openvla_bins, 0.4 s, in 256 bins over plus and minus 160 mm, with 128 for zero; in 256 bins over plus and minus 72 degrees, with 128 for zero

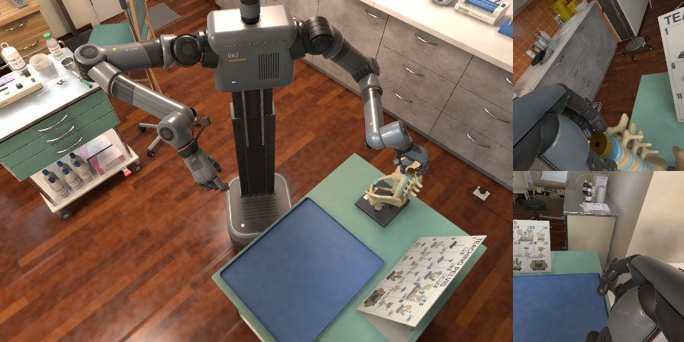R -105 26 1099, 46 35 82, 26 82 -51, 28, tips 17 16 108, 27 77 109, 6 43 74, -13 40 67. L 571 0 1304, 6 56 82, -100 0 8, 35, tips 17 -21 124, 26 -72 125, 6 -72 125, -13 -40 66. Base. Camera 1389, -3 -57 -82

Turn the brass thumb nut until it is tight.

128 128 128 128 128 128 73 128 128 128 128 128 128 128 128 128 128 128 128 128 128 128 127 128 127 72 128 124 128 128 132 128 128 132 128 128 128 128 128 128 128
